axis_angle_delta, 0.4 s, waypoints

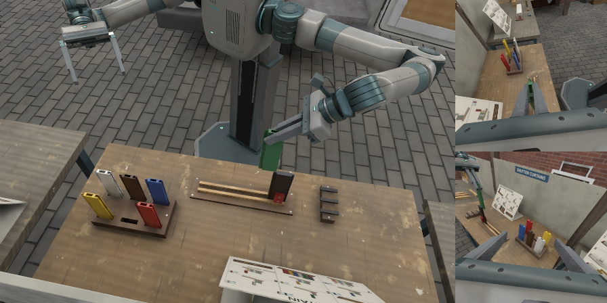R 637 -75 394, 40 79 -46, 90 -43 4, 128. L 472 455 356, 34 -61 -72, -87 -49 1, 12. Base. Camera 947 687 955, -48 -38 -79, -64 77 1

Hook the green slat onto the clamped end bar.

right position: 0.0 0.0 0.0; rotation: 0.90 -0.43 0.02 0.1
left position: 0.0 0.0 -1.4; gripper: 0.0
base: 0.0 0.0 0.0
